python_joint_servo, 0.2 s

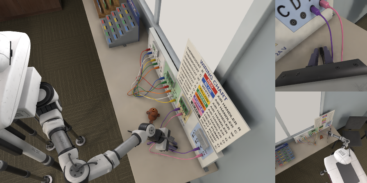R joints 70 96 -106 108 -136 54 79, 842 -196 812, 67 -23 -71, -33 -94 0, 19. Torso joints 570. Base. Camera 609 -462 1850, 6 52 -85, 99 -12 0
arm.servo_j([1.214, 1.672, -1.855, 1.881, -2.372, 0.946, 1.370])
arm.gripper.move(0.019)
torso.move(0.570)
base.move(0.000, 0.000, 0.000)

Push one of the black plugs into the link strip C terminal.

arm.servo_j([1.190, 1.665, -1.852, 1.846, -2.366, 0.961, 1.377])
